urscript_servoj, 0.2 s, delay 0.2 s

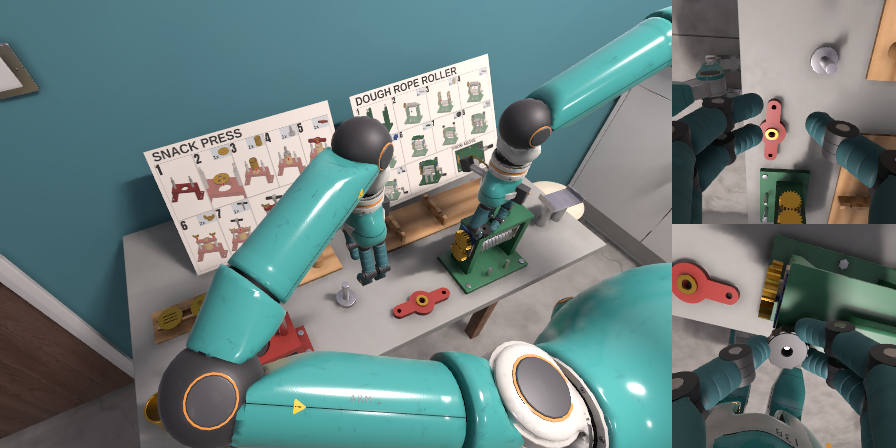R joints 163 43 -108 113 131 -64 156, 367 17 168, 0 1 -100, 30 -95 -1, 16, tips 0 -17 145, 12 15 146, -12 18 147. L joints 124 99 -65 126 -59 103 60, 365 284 221, -1 0 -100, 100 0 -1, 28, tips 0 23 145, 12 -22 147, -12 -22 147. Torso joints 372. Base. Camera 54 446 726, 61 -24 -75, -41 -91 -5
servoj([2.8379, 0.7554, -1.8935, 1.9745, 2.2899, -1.1135, 2.7271]) # right
rq_move(222) # right
set_thumb([0.000, -0.017, 0.145]) # right
set_index([0.012, 0.015, 0.146]) # right
set_middle([-0.012, 0.018, 0.147]) # right
servoj([2.1720, 1.7278, -1.1298, 2.1985, -1.0316, 1.7942, 1.0515]) # left
rq_move(199) # left
set_thumb([0.000, 0.023, 0.145]) # left
set_index([0.012, -0.022, 0.147]) # left
set_middle([-0.012, -0.022, 0.147]) # left
set_torso([0.372])
set_base([0.000, 0.000, 0.0000])

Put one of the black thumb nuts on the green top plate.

servoj([2.8524, 0.7496, -1.9071, 1.9791, 2.2980, -1.1022, 2.8013]) # right
rq_move(252) # right
set_thumb([0.000, 0.000, 0.138]) # right
set_index([0.012, 0.004, 0.142]) # right
set_middle([-0.012, 0.002, 0.141]) # right
servoj([2.1711, 1.7289, -1.1303, 2.2006, -1.0315, 1.7932, 1.0514]) # left
rq_move(198) # left
set_thumb([0.000, 0.024, 0.145]) # left
